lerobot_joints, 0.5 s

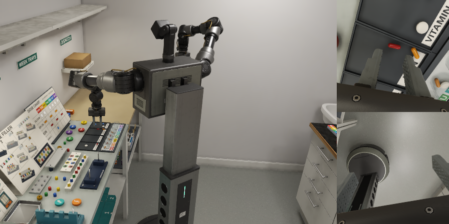R joints -35 136 29 103 -66 32 135, 484 -446 1287, 0 0 -100, 0 -100 0, 110. L joints 81 22 -111 78 -64 -4 -62, 554 216 950, 0 0 -100, -48 -88 0, 32. Torso joints 924. Base. Camera -1284 973 1932, 73 -55 -41, -58 -81 5
{"right_j1.pos": -34.5, "right_j2.pos": 135.7, "right_j3.pos": 28.9, "right_j4.pos": 103.2, "right_j5.pos": -66.0, "right_j6.pos": 31.6, "right_j7.pos": 135.1, "right_grip.pos": 100, "left_j1.pos": 80.6, "left_j2.pos": 22.5, "left_j3.pos": -111.3, "left_j4.pos": 78.2, "left_j5.pos": -64.2, "left_j6.pos": -3.5, "left_j7.pos": -62.2, "left_grip.pos": 29, "t1.pos": 924.1, "forward.pos": 0.0, "left.pos": 0.0, "turn_left.pos": 0.0}

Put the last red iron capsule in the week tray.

{"right_j1.pos": -34.4, "right_j2.pos": 135.6, "right_j3.pos": 28.9, "right_j4.pos": 103.3, "right_j5.pos": -66.1, "right_j6.pos": 31.6, "right_j7.pos": 135.1, "right_grip.pos": 100, "left_j1.pos": 77.3, "left_j2.pos": 21.2, "left_j3.pos": -112.2, "left_j4.pos": 74.2, "left_j5.pos": -61.4, "left_j6.pos": -4.5, "left_j7.pos": -63.8, "left_grip.pos": 29, "t1.pos": 924.1, "forward.pos": 0.3, "left.pos": 0.0, "turn_left.pos": 0.0}
